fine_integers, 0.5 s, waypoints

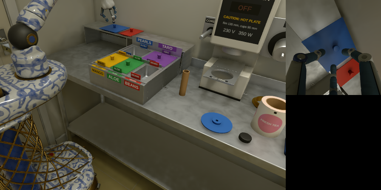R 727 94 1084, 33 1 -94, 48 -86 16, 50, tips 0 -32 147, 29 17 147, -29 17 146. Base. Camera -358 -887 1425, 70 44 -56, 56 -83 5
72688,9370,108393,29105,8027,4967,5005,0,-3241,14669,2890,1678,14685,-2870,1679,14620,0,0,0

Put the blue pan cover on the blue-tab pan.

73256,9544,107567,29074,8031,5125,5049,0,-3239,14674,2877,1679,14691,-2884,1677,14614,9,23,4
